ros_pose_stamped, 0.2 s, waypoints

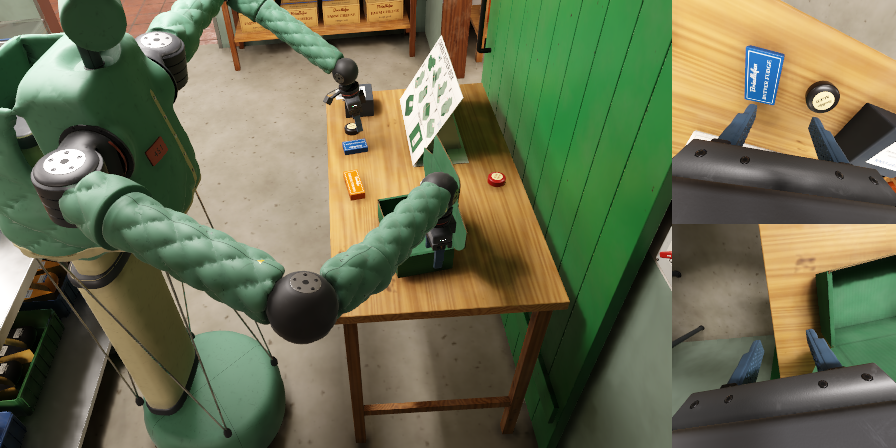R 796 -34 191, 0 0 -100, -29 96 0, 60. L 527 679 87, 15 4 -99, -29 96 0, 73. Base. Camera 749 -1006 1263, -14 70 -70, 99 13 -7
right_pose: {position: {x: 0.7959, y: -0.0337, z: 0.1914}, orientation: {x: 0.147, y: -0.989, z: 0.000, w: 0.002}}
right_gripper: {position: 0.0601}
left_pose: {position: {x: 0.5273, y: 0.6794, z: 0.0870}, orientation: {x: -0.146, y: 0.986, z: 0.010, w: 0.076}}
left_gripper: {position: 0.0733}
base: {forward: 0.0000, left: 0.0000, turn_left: 0.000}

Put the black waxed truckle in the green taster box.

right_pose: {position: {x: 0.7960, y: -0.0335, z: 0.1910}, orientation: {x: 0.147, y: -0.989, z: 0.000, w: 0.002}}
left_pose: {position: {x: 0.5041, y: 0.7233, z: 0.0761}, orientation: {x: -0.146, y: 0.987, z: 0.008, w: 0.071}}
